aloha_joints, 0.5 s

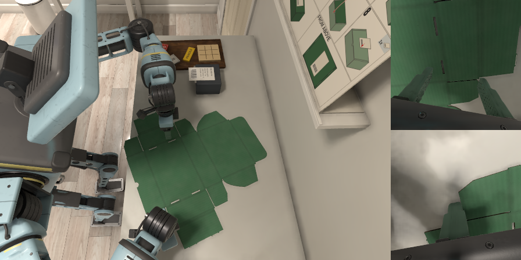R joints 121 66 -94 120 -94 86 -144, 446 -313 12, 1 -1 -100, -32 95 -1, 0. L joints 124 26 -87 107 -88 93 -97, 466 68 71, 1 0 -100, -1 100 0, 76. Torso joints 318. Base. Camera 507 -408 898, 7 48 -87, 100 -9 3
[2.172, 0.446, -1.520, 1.874, -1.534, 1.622, -1.699, 0.69, 2.121, 1.147, -1.641, 2.101, -1.640, 1.501, -2.511, 0.00, 0.318, 0.000, 0.000, 0.000]

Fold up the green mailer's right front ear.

[2.173, 0.448, -1.519, 1.876, -1.533, 1.622, -1.699, 0.69, 2.098, 1.118, -1.638, 2.234, -1.659, 1.501, -2.247, 0.00, 0.318, 0.000, 0.000, 0.000]
